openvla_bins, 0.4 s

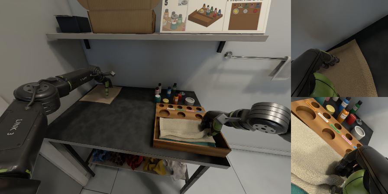R 286 151 450, -6 81 58, -6 -58 81, 26, tips 15 26 125, 21 67 125, 4 67 125, -13 67 122, -28 70 109. L -284 -54 760, 2 80 60, 2 60 -80, 96, tips 15 12 123, 21 -104 125, 4 -106 126, -13 -107 122, -28 -104 102. Base. Head 8 35. Camera 444, 0 -81 -58

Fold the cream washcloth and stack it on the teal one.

128 128 128 128 128 128 27 128 133 128 128 122 128 128 122 128 128 123 128 128 123 128 128 128 128 128 128 128 255 128 128 128 128 128 128 128 128 128 128 128 128 128 128 128 128 128 128 128 128
